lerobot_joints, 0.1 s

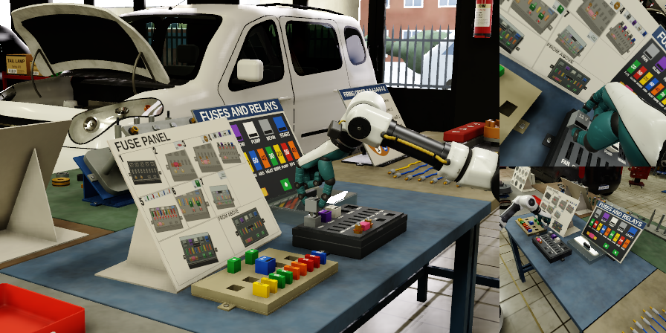R joints 34 30 77 14 -77 21, 569 -496 111, 0 0 -100, 88 -48 0, 12, tips 15 28 124, 15 65 125, 7 44 63, -10 41 57, -22 41 51. Torso joints 398. Base. Camera 590 918 457, 8 -98 -19, -100 -8 1
{"j1.pos": 33.7, "j2.pos": 30.3, "j3.pos": 77.3, "j4.pos": 13.7, "j5.pos": -77.1, "j6.pos": 20.7, "grip.pos": 12, "thumb_x.pos": 15.2, "thumb_y.pos": 28.1, "thumb_z.pos": 123.7, "index_x.pos": 14.9, "index_y.pos": 65.2, "index_z.pos": 124.9, "middle_x.pos": 6.7, "middle_y.pos": 44.3, "middle_z.pos": 63.1, "ring_x.pos": -9.9, "ring_y.pos": 41.0, "ring_z.pos": 56.9, "little_x.pos": -21.5, "little_y.pos": 40.9, "little_z.pos": 51.5, "t1.pos": 398.3, "forward.pos": 0.0, "left.pos": 0.0, "turn_left.pos": 0.0}

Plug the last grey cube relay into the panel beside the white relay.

{"j1.pos": 31.6, "j2.pos": 37.5, "j3.pos": 75.5, "j4.pos": 21.3, "j5.pos": -73.8, "j6.pos": 19.2, "grip.pos": 0, "thumb_x.pos": 16.5, "thumb_y.pos": 47.1, "thumb_z.pos": 117.4, "index_x.pos": 18.3, "index_y.pos": 45.2, "index_z.pos": 117.9, "middle_x.pos": 6.7, "middle_y.pos": 44.7, "middle_z.pos": 62.9, "ring_x.pos": -10.3, "ring_y.pos": 42.2, "ring_z.pos": 56.1, "little_x.pos": -21.3, "little_y.pos": 41.3, "little_z.pos": 51.0, "t1.pos": 398.4, "forward.pos": 0.1, "left.pos": 0.0, "turn_left.pos": 0.0}
